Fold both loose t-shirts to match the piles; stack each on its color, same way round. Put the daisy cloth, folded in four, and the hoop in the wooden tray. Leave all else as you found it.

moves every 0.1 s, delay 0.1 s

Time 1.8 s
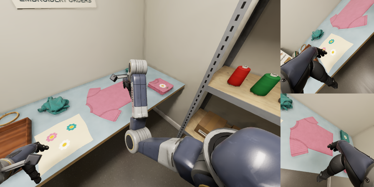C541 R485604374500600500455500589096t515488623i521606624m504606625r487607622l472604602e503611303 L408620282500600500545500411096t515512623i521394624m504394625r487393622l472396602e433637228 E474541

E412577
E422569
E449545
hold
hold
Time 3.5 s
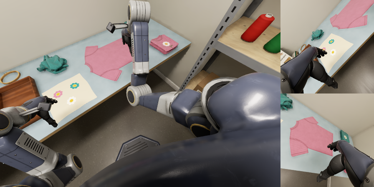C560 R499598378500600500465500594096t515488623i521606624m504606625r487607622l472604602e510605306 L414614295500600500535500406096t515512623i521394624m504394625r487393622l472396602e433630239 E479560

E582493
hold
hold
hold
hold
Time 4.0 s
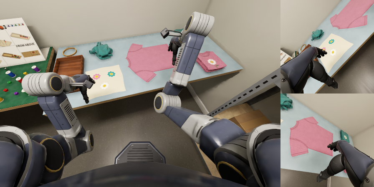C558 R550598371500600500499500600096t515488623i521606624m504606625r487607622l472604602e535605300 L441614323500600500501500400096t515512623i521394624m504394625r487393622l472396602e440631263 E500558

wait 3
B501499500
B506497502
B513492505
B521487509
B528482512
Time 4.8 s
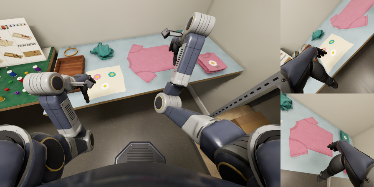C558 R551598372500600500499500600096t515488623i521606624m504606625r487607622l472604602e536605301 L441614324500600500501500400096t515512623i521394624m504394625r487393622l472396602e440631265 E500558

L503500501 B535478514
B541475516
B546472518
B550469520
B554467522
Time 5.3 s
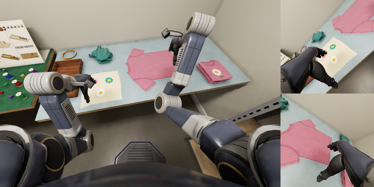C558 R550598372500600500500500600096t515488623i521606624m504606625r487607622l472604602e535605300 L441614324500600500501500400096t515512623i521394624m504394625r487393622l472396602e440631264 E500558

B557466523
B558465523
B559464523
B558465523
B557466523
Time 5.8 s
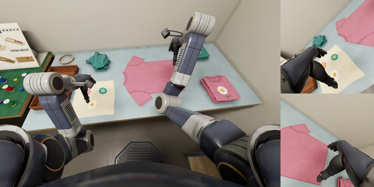C558 R550598371500600500500500600096t515488623i521606624m504606625r487607622l472604602e535605300 L441614323500600500501500400096t515512623i521394624m504394625r487393622l472396602e440631264 E500558

B554467522
B551469520
B546472518
B540475516
B534479514
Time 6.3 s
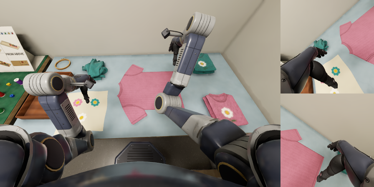C558 R550598371500600499499501600096t515488623i521606624m504606625r487607622l472604602e535605299 L441614323500600500501500400096t515512623i521394624m504394625r487393622l472396602e439631263 E500558

B528483511
B521487508
B513491505
hold
hold
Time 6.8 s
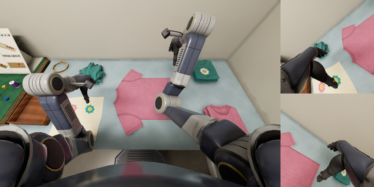C558 R550598370500600499499501600096t515488623i521606624m504606625r487607622l472604602e535605299 L441614322500600500501500400096t515512623i521394624m504394625r487393622l472396602e439631262 E500558

hold
hold
hold
hold
hold
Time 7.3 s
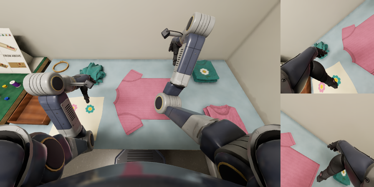C558 R550598371500600500499500600096t515488623i521606624m504606625r487607622l472604602e535605300 L441614323500600500501500400096t515512623i521394624m504394625r487393622l472396602e440631264 E500558

hold
hold
hold
R501502500t500503501i500497501m500497500r500497500l500498501 L503500503t500497501i500503501m500503500r500503500l500502501
R502505500t500511501i500489501m500488500r500488500l500491504 L507500508t500489501i500511501m500512500r500512500l500509504
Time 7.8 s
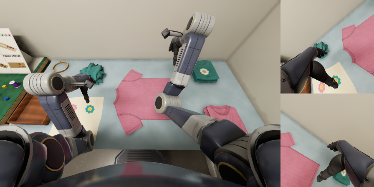C558 R550598371500600500499500600096t515488623i521606624m504606625r487607622l472604602e535605300 L441614323500600500501500400096t515512623i521394624m504394625r487393622l472396602e440631264 E500558

R503507500t500512501i500489501m500488500r500488500 L510499512t500488501i500511501m500512500r500512500
R504508500t500512500i500489500m500488500r500489500 L511500514t500488500i500511500m500512500r500512500
R504509501t500511500i500489500m500488500r500488500l501493503 L513501517t500489500i500511500m500512500r500512500l501507503
R504511501t500512500i500489500m500488500r500488500l501485503 L515501520t500488500i500511500m500512500r500512500l501515503
R504514501t500512500i500489500m500488500r500488500l500482502 L518502523t500488500i500511500m500512500r500512500l500518502
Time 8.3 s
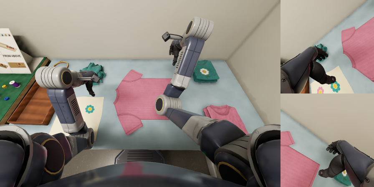C558 R552602372500600500499500600069t515505624i521589626m504589625r488589622l472594607e536607298 L446615330500600499501499400069t515496624i521411626m504411625r488411622l472406607e440630268 E500558

R505516501t500511500i500489500m500489500r500489500 L519503526t500489500i500511500m500511500r500511500
R505516502t500508500i500495500m500495500r500495500l500495500 L520504528t500492500i500505500m500505500r500505500l500505500
R505517502t500502500i500495500m500496500r500496500 L520506529t500498500i500505500m500504500r500504500
R506517502t500498500i500499500m500499500 L520507529t500502500i500501500m500501500
R506518502t500505499i500495499m500497499 L520507529t500495499i500505499m500503499
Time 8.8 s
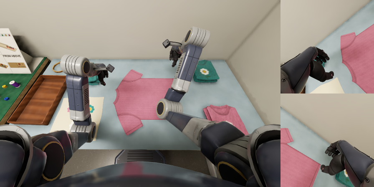C558 R554611373500600500499500600041t515519625i521575626m504575625r488575622l472576609e538612295 L456617345500600499501499400041t515481625i521425626m504425625r488425622l472424609e441627275 E500558

R505517502t500502500i500499500m500499500 L520508528t500498500i500501500m500501500
R505517502t500506499i500497499m500498499 L519508528t500494499i500503499m500502500
R506517502t500499500i500501500m500501500 L518509528t500501500i500499500m500499500
R506518502 L518510528m500499500
R505517502m500501501 L518510528
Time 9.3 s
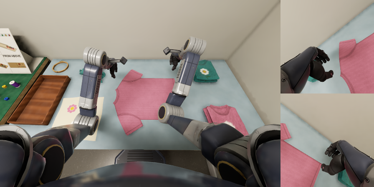C558 R557621375500600499499501600035t515522624i521571625m504572625r488574622l472576609e540616291 L467622361500600499501499400034t515478624i521429625m504427625r488426622l472424609e443623283 E500558

R505517502 L517510527
R505517502 L516510527
R505518502 L516511527
R506517502 L515512527
R506517502 L515514526
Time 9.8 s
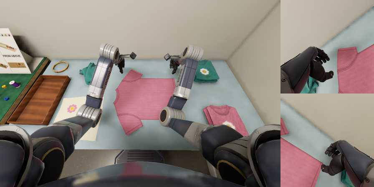C558 R560631377500600500499500600038t515520624i521573625m504574626r488574622l472576609e542619288 L476628377500600499500499400038t515480624i521427625m504426625r488426622l472424609e447618291 E500558

R505517502 L515516526
R505517502 L514518526
R505517501 L512519525
R505516501 L512519523
R504513502 L510518520
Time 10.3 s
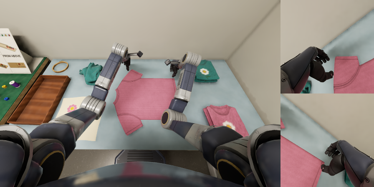C558 R563640378500600499499501600038t515520624i521573625m504574626r488574622l472576609e544621286 L484638392500600499500499400038t515480624i521427625m504426625r488426622l472424609e452611298 E500558

R503512501 L508517517
R503511500e499500499 L507514515
R503509500 L506512513
R502506501 L505509509
R502504500 L503507506
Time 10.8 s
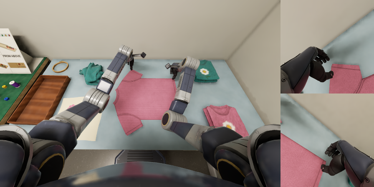C558 R564647379500600499499501600038t515520624i521573625m504574626r488574622l472576609e544622284 L489647402500600499500499400038t515480624i521427625m504426625r488426622l472424609e457605304 E500558

R500502499 L502503503
hold
L499499499
hold
hold
hold
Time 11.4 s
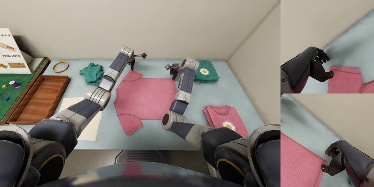C558 R565649380500600500499500600038t515520624i521573625m504574626r488574622l472576609e544622284 L490649404500600500501500400038t515480624i521427625m504426625r488426622l472424609e459603305 E500558

hold
R500498499 L499498498
hold
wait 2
R500502499 L500502498
R500505499 L500505498
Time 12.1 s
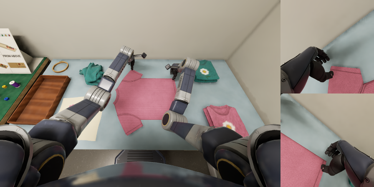C558 R565649380500600500499500600038t515520624i521573625m504574626r488574622l472576609e544622284 L489649404500600500501500400038t515480624i521427625m504426625r488426622l472424609e458603305 E500558

R501507498 L500507498
R501508499 L500508498
R500509499 L500509498
R500509499 L500509498
R500508499 L499508498
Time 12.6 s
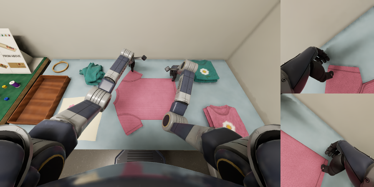C558 R565653380500600500499500600038t515520624i521573625m504574626r488574622l472576609e545623283 L489653403500600500501500400038t515480624i521427625m504426625r488426622l472424609e459604304 E500558

R500506498 L499505498
R500503499 L500502499
L500500499
hold
hold
R500501499 L499501498
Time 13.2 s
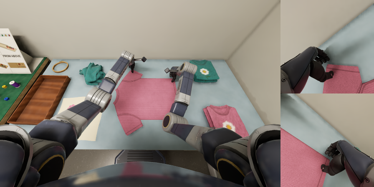C558 R565656380500600500499500600038t515520624i521573625m504574626r488574622l472576609e545623282 L489656403500600500501500400038t515480624i521427625m504426625r488426622l472424609e459604304 E500558

R500503499 L499503498
L500503499
hold
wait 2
R499502499 L499501499
R499503499 L499502499
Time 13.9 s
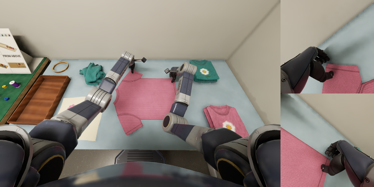C558 R566657380500600500499500600038t515520624i521573625m504574626r488574622l472576609e545623282 L489657403500600500501500400038t515480624i521427625m504426625r488426622l472424609e459604304 E500558

hold
Rt500500501
Lt500499501
hold
R500503498t501504500i500496500m500495500r500495500l500496500 L500502498t500496500i500504500m500504500r500504500l500504500
R500503497t501506500l500495500 L500503497t500494500m500505500r500505500l500505500
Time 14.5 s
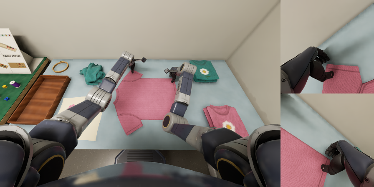C558 R565657380500600500499500600037t515521625i521573625m504573626r488573622l472576609e545623283 L489657404500600500500500400038t515480625i521427625m504427625r488427622l472424609e459604305 E500558

R500503497i500496500m500494500r500495500l500495500 L499503496t500493499i500504500m500505500r500505500l500505500
R500503497t500506500i500496500m500494500r500495500l500495500 L499503496t501494500i500504500m500505500r500505500l500505500
R500503496t500506500i500496500m500494500r500495500l500495500 L499503497t501495500i500504500m500505500r500505500l500505500
R500503496t500506499i500496500m500494499r500494500l500495500 L499503496t500496500i500504500m500505500r500505500l500505500
R500503496t500506499i500496500m500494499r500494500l500495500 L499503496t500494500i500504500m500505500r500505500l500505500
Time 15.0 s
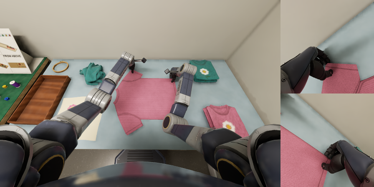C558 R566657379500600500499500600022t515527625i521566625m504563626r488565622l472567609e545624282 L490657403500600500500500400024t515474625i521434625m504435625r488435622l472433609e459605304 E500558

R500503496t500505500i500496500m500495500r500494500l500495500 L499503496i500504500m500505500r500505500l500505500
R500503496t500504500i500495500m500496500r500494500l500495500 L499503496t501495500i500505500m500505500r500505500l500505500
R500503496t500504500i500495500m500496500r500494500l500495500 L499503496t501494500i500505500m500505500r500505500l500505500
R500503496t500505500i500495500m500495500r500494500l500495500 L499503496t501494500i500505500m500505500r500505500l500505500
Ri500495500m500495500r500494500l501495500 L499503496t500494500i500505500m500505500r500506500l501505500
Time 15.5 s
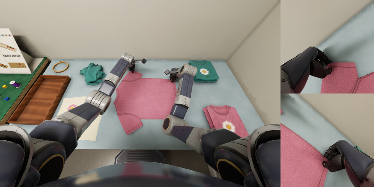C558 R565657377500600500499500600009t514534624i521559625m504556625r488555622l472559609e545625280 L490657401500600500501500400010t515467625i521441625m504443625r488443622l472441609e458607303 E500558

R501503496t501505500i500495500m500495500r500494500l501495500 L499503496t500494500i500505500m500505500r500506500l501505500
R501503496t501506500i500495500m500494500r500495499l500495500 L499503496t500493500i500505500m500505500r500506500l500505500
R500503496t500505500i500494500m500494500l500495500 L499503496t500493500i500506500m500505500r500505500l500505500
Rt500506500i500493499l500496500 Lt500492499i500506499m500506499l500504500
Rt500505499i500496499m500496498 Lt501495498i500504499m500502499
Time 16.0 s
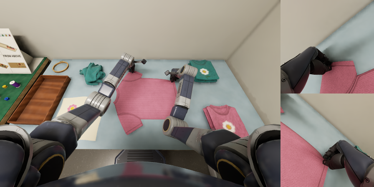C558 R565656376500600500499500600000t515537625i521553626m504551627r487547621l472551609e545625279 L490657400500600500500500400000t515461626i521447626m504449627r487452622l472449609e458608301 E500558

Rt501518494i499490496m501492496 Lt502482494i499510496m500506497
Rt503530487i498484493m501489494 Lt503470487i498516493m501509495
Rt504537482i498481491m502486493 Lt504462482i498521491m501511494
Rm502487493
Rt505537482i498481491 Lt505464482i499522490
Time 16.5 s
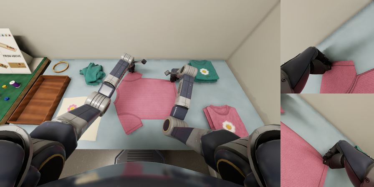C558 R565656376500600500499500600000t514539625i521551626m502549627r487547621l472549609e545625279 L490657400500600500500500400000t514459625i520446627m502450626r487453622l472451609e458609301 E500558

L499503498t506464482
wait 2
R501500498501500500500 L499497498
R501496498 L500491498501500500500
R500494498502500500500 L500486497502500500500e494502499
R499492498503500500500 L500483496503500500500
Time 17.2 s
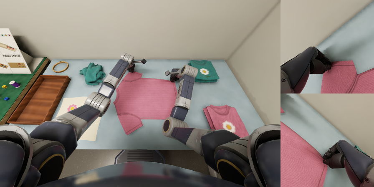C558 R566656375500600500500500600000t515540625i522552626m502549627r487547621l472549609e545626278 L489655399500600500501500400000t514458625i520445627m502450626r487453622l472451609e457609300 E500558

R500492497503500500500 L499481494503500500500
R500492496503500500500 L500480493503500500500
R500492496503500500500 L500480492503500500500
R500491496503500500500 L499480489503500500500
R500491495504500500500 L499480487503500500500
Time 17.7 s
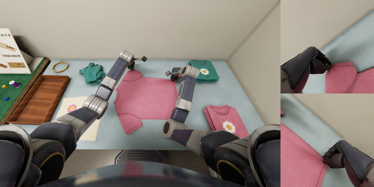C558 R565652374500600506499494600000t515540625i522552626m502549627r487547621l472549609e545627276 L490645396500600506501506400000t514457625i520445627m502450626r488453622l472451609e454612298 E500558

R500492494504500500500 L500481485503500500500
R500492493503500500500 L500481484504500500500
R500492494503500500500 L500483484503500500500
R500496496 L500490490
L500497496
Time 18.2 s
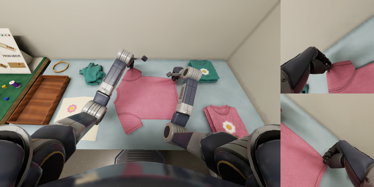C558 R566647372500599512499488599000t515540625i522552626m502549627r487547621l472549609e546629272 L489635389500599513501513401000t514457625i520445627m502450626r488453622l472451609e452616293 E500558

hold
hold
hold
hold
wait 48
R499497497 L500494493
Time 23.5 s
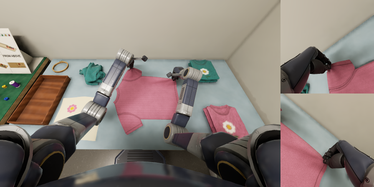C558 R566647372500599512499488599000t515540625i522552626m502549627r487547621l472549609e546629272 L490634388500599512501512401000t514457625i520445627m502451626r488453622l472451609e452617293 E500558

R500495495 L500489486
R500494492501500500500 L499486479501500500500
R500494490503500500500 L499486475503500501500
R500494489504500500500 L500487471503500501500
R500494489504500500500 L500488468503500500500
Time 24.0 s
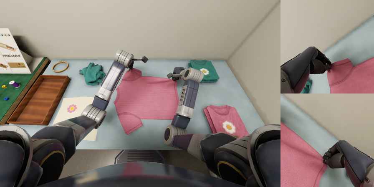C558 R566645369500599514500486599000t515540625i522552626m502549627r487547621l472549609e546630269 L489629381500599515501515401000t514457625i520445627m502451626r488453622l472451609e451620289 E500558

R500495488503500500500 L500491467504500500500
R499496488504500500500 L500494466504500500500
R499497488504500500500 L500497465503500500500
R500498487504500500500 L500499464503500500500
R500499486504500500500 L500502465503500500500
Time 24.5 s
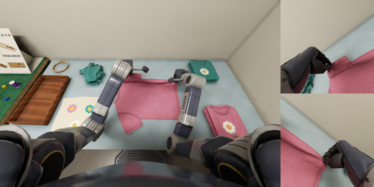C558 R566643364500598522500478598000t515541625i522552626m502549627r487547621l472549609e549633261 L490625363500598522501522402000t514457625i520445627m502451626r488453622l472451609e450627277 E500558

R500501486504500500500 L500505466504500500500
R500502487504500501500 L500509467504500500500
R500503488503499500500 L500512468503500500500
R500504488503499500500 L500514469503500501500
R499506488504500500500 L500516471504500501500
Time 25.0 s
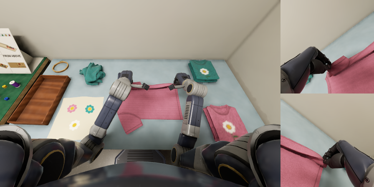C558 R566644357500596528499472596000t515541625i522552626m502549627r487547621l472549609e553635249 L490629346500596529501529404000t514457625i520445627m502451626r488453622l472451609e450634257 E500558

R499507489504500500500 L500519474504500500500
R500507490504500500500 L500521477504500500500
R500508491504500500500 L500521481503500500500
R500509493504500500500 L500521484503500500500
R500508494503500500500 L499520487503500500500e503491466
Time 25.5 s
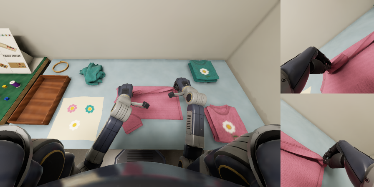C558 R566648353500594535499465594000t515541625i522552626m502549627r487547621l472549609e558634238 L490639333500594535501535406000t514457625i520445627m502451626r488453622l472451609e450634231 E500558

R500507495502500500500 L500518490503500500500
R499506496502500500500 L500516493
R499506497502500500500 L500514494502500500500
R500503498 L499508497
R500501498501500500500
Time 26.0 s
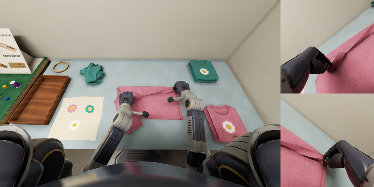C558 R566652351500592539499461592000t515541625i522552626m502549627r487547621l472549609e561634232 L490648329499592540500540408000t514457625i520445627m502451626r488453622l472451609e451630218 E500558

R500499499
L500499499
hold
hold
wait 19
R500500500 L499501498
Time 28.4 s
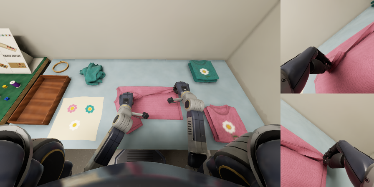C558 R566652351500592540499460592000t515541625i522552626m502549627r487547621l472549609e562633231 L490649328499592540501540408000t514457625i520445627m502451625r488453622l472451609e451630217 E500558

R500501501501500500500 L499503498501500500500
L500505498
R499501500501500500500 L500505498501500500500
R499501501 L500505498501500500500
R500501501501500500500 L500504498501500500500
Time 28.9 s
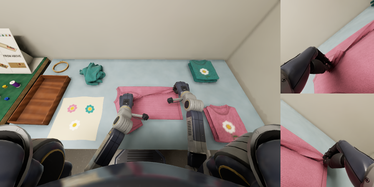C558 R566653351500591541499459591000t515541625i522552626m502549627r487547621l472549609e562633231 L490651328499591541501541409000t514457625i520445627m502451625r488453622l472451609e451629216 E500558

R500500500 L500502499501500500500
R500500499501500500500
L499500499
hold
hold
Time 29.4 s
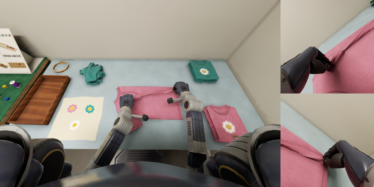C558 R566653352500591542499458591000t515541625i522552626m502549627r487547621l472549609e562633231 L490652328499591542500542409000t514457625i520445627m502451625r488453622l472451609e451629215 E500558

R500499499499500500500 L500499499499500500500t505466483
R500499499497500500500t503526487i498487494m503494496r500504501l499504501 L500499499497500500500t504475488i499517493m502505496r500496500l499496501
R500499499495500500500t501505496i499505500m502507499r498516503l498514501 L500499499495500500500t502497497i500500498m502491500r499489501l498486501
R499499498494500500500t500486499i499516500m501516500r499525502l499521501 L500499499494500500500t501518500i501487500m501481501r499482500l499480500
R499499498493500500500t500480500i499518499m501518499r500517499l501518499 L499499499493500500500t501521500i501485498m501484500r500481500l501482499
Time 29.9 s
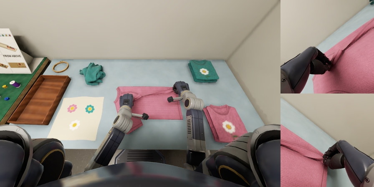C558 R566653351500593537499463593000t515542623i522556626m503554626r486558623l471559610e561634233 L490652328499593537500537407000t515457624i520442627m503446625r487445622l471441610e451629216 E500558

R500499498493500500500t500480501i499515499m501515499r502509498 L500499499493500500500t500521501i500486499m501487500
R500499499493500500500t500491500i500506499l501505499 L500499499493500500500t500509499i500494499r501493500l501495499
R500499499493500500500t500498500i500501500m500503500 L500499498493500500500t500503500
R500499498493500500500r500501500 L499499498493500500500
R500499498493500500500 L499499498493500500500
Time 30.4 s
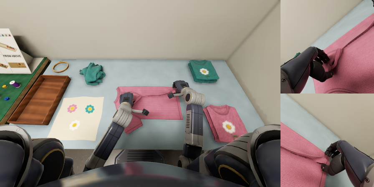C558 R566653351500597525499475597035t515522624i521572625m504572625r488572622l472574609e557635239 L490652327499597524501524403034t515478624i521428625m504429626r488429622l472427609e451632223 E500558

R500499498495500500500 L500499499495500500500
R500499499496500500500 L500499499497500500500
L500500499498500500500
hold
hold
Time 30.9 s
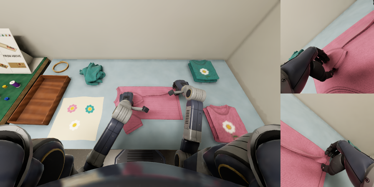C558 R566653350499599517499483599035t515522624i521571625m504572625r488572622l472574609e555635244 L490652326499598517501517402035t515478625i521428625m504429626r488429622l472426609e451633228 E500558

hold
R499499499499500500500t500499500i500502500m500501500r500502500l500502500 L500499499499500500500t500501500i500498500m500498500r500498499l500498500
R499499499497500500500 L500499499497500500500
R500500500495500499500m500501500 L499500500495500500500r500498500
R500499500493500499500t500499500 L499500500494500500500
R500499499491500500500 L499499499492500500500
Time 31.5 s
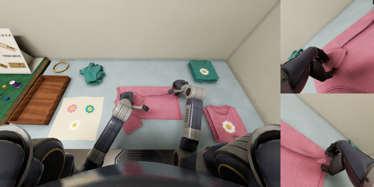C558 R566653350500599513499487599037t515521624i521573625m504573625r488574622l472576609e554635247 L490652326500599513500513401037t515479625i521427625m504427626r488427621l472425609e451634231 E500558

R500499498490500500500e488497521 L500499498491500500500
R500499496490500500500 L499499497491500500500
R499499495490500500500 L499499496491500500500
R500499495490500500500 L499500495491500500500
R500499493491500500500 L499500494491500500500
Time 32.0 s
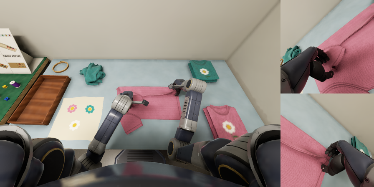C558 R566653348500600495499505600038t515520624i521573625m504573625r488574622l472576609e549633257 L490652324500600497501497400037t515479625i521426625m504427626r488426622l472425609e450635241 E500558

R500499486494500500500 L499499491493500500500
R499499479 L499499486496500500500
R499499473 L499499478
R500498470501500500500 L499498473
R500494474503500500500 L499496476501500500500
